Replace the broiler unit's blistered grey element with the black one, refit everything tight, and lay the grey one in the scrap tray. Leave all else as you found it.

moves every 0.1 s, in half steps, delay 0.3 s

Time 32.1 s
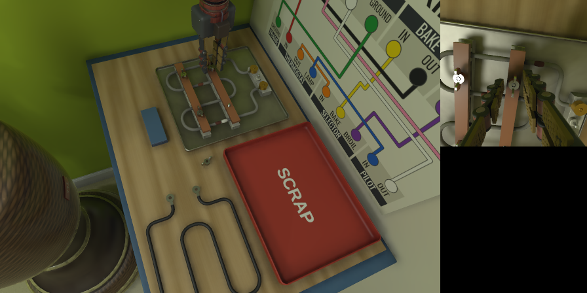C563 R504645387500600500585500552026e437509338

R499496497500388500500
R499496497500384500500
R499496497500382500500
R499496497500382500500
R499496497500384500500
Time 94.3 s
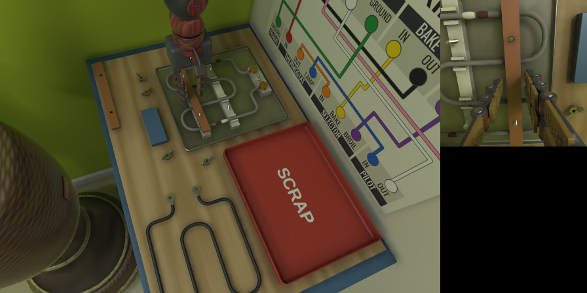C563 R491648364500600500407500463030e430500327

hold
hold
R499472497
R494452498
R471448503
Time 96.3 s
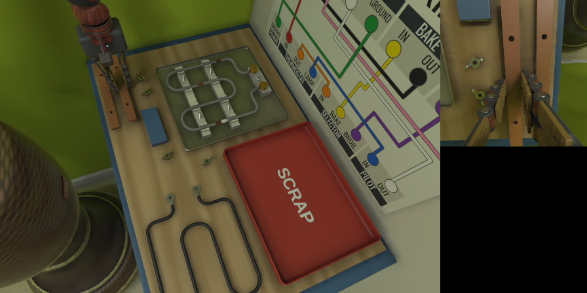C563 R443652372500600499407500463021e406492331

hold
hold
hold
hold
hold
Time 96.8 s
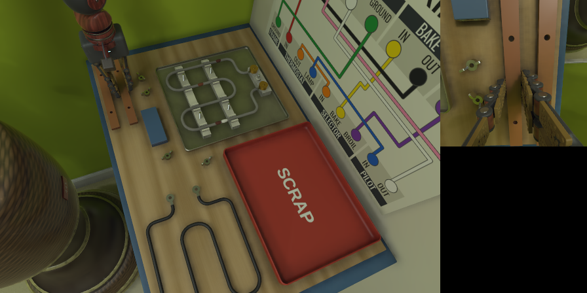C563 R443655372500600500407500463029e408494333

hold
R497476497
R501454496
R518436498501504498497
R537436498500508500500
R573448503500512500500
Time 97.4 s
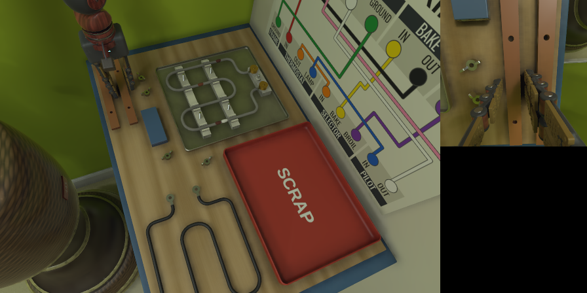C563 R443652372500600500407500463033e406491330

R605466503500514500500
R620482502498514499500
R623492501498514499500
R620496502500514500500
R620496502501512498500
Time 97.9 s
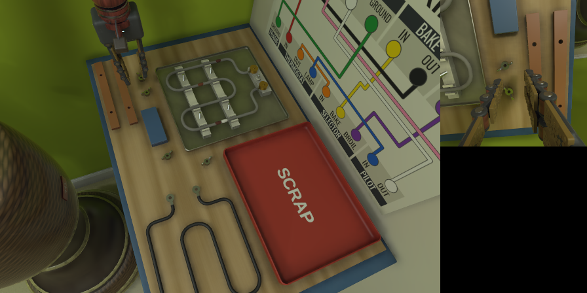C563 R457640373500600501404500471030e409489326

R621496500499512496500
R621496500499514497500
R622496503501514498500
R622498503501514498500
R620498502501514496500
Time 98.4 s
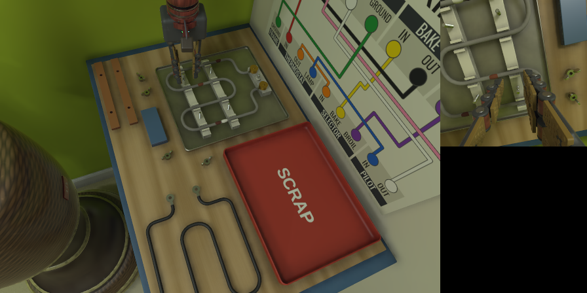C563 R491639374499600500401499483030e427498329

R618496502501514496500
R612496501501512498500
R599498501501510498500
R568504501501508496500
R539508499499506496500
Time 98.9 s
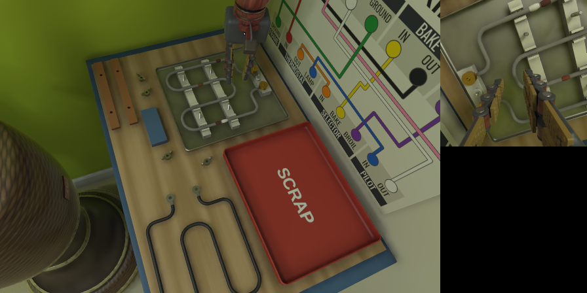C563 R524639375499600500400499496030e446512332

R513506498
R503500499
hold
hold
R498508499
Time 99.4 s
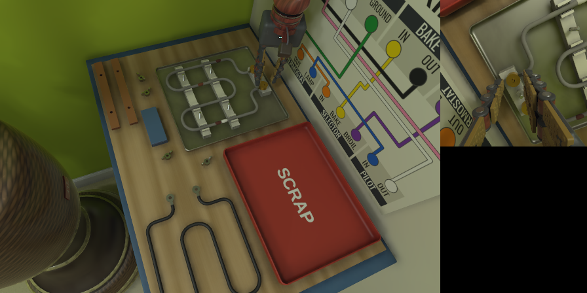C563 R541641375499600499400499503030e456523333

R497520501
R497524501
R498520499502500501482
R497512497
R498506495
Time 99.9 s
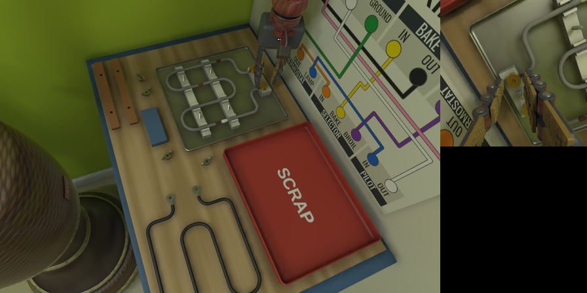C563 R541643375500600499400500503030e457525333

R497500497
hold
hold
hold
hold
